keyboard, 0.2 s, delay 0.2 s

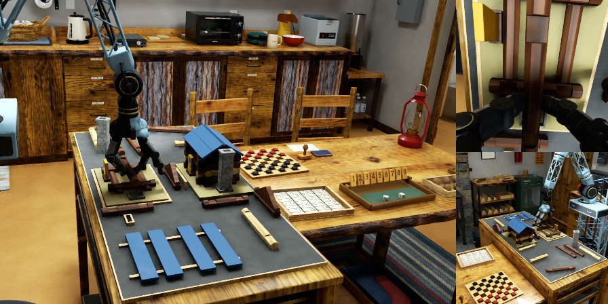R -270 608 1390, 1 100 1, 92 -1 39, 17, tips 0 -21 175, 30 95 176, 0 19 177, -30 94 176. Camera 1564, 2 36 93, 100 -7 0

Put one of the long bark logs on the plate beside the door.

> a14 f7 w9 x15
